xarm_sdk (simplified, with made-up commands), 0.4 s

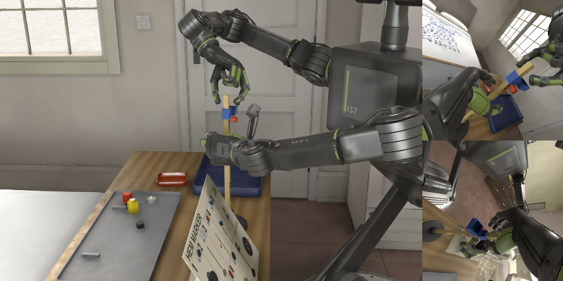R 387 -195 366, 36 34 -87, -67 74 1, 33, tips 15 23 124, 24 71 125, 7 72 125, -10 40 66, -22 40 59. L 404 -178 268, -70 -68 -24, -69 72 -1, 53, tips 15 -12 124, 24 -80 126, 6 -81 125, -10 -40 66, -22 -39 60. Base. Camera 1097 786 712, -52 -78 -35, -83 56 -3
right.set_servo_cartesian([387.5, -194.8, 365.5, 179.5, 29.6, -138.1])
right.set_gripper_position(296)
right.move_thumb(14.7, 23.0, 124.4)
right.move_index(23.8, 71.3, 125.1)
right.move_middle(6.8, 71.5, 125.3)
right.move_ring(-10.1, 40.2, 66.0)
right.move_little(-21.8, 39.6, 59.0)
left.set_servo_cartesian([403.8, -178.1, 267.6, -178.0, -76.4, -137.9])
left.set_gripper_position(471)
left.move_thumb(14.8, -12.4, 124.3)
left.move_index(23.6, -80.5, 125.8)
left.move_middle(6.3, -80.8, 125.3)
left.move_ring(-10.0, -40.4, 66.0)
left.move_little(-21.5, -39.0, 59.6)
base.move(0.0, 0.0, 0.0)

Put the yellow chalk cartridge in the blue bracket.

right.set_servo_cartesian([402.5, -208.2, 430.0, 179.3, 28.2, -147.9])
right.set_gripper_position(429)
right.move_thumb(14.8, 15.1, 124.4)
right.move_index(23.8, 78.4, 125.0)
right.move_middle(6.8, 78.6, 125.3)
right.move_ring(-10.1, 40.1, 66.2)
right.move_little(-21.6, 39.6, 59.2)
left.set_servo_cartesian([403.7, -178.1, 267.6, -178.0, -76.4, -137.9])
left.set_gripper_position(475)
left.move_thumb(14.9, -12.5, 124.3)
left.move_index(23.8, -80.9, 125.7)
left.move_middle(6.9, -80.9, 125.3)
left.move_ring(-10.0, -40.4, 66.2)
left.move_little(-21.0, -39.1, 59.8)
base.move(0.1, -0.2, 0.0)
